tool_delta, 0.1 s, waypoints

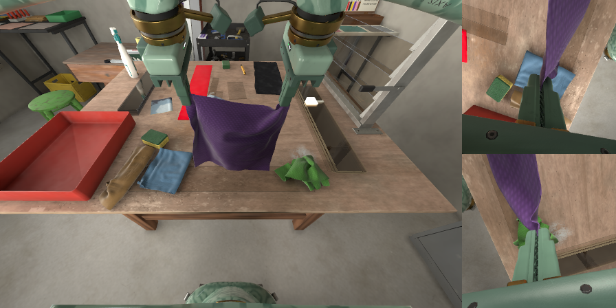R 118 187 314, 1 98 20, 0 -20 98, 2. L -97 184 312, 0 98 22, -1 22 -98, 2. Base. Head 0 50. Camera 496, 0 77 64, 100 0 0

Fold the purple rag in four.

R500500500500500500498 L500500500500500500498 B500500500 E504501
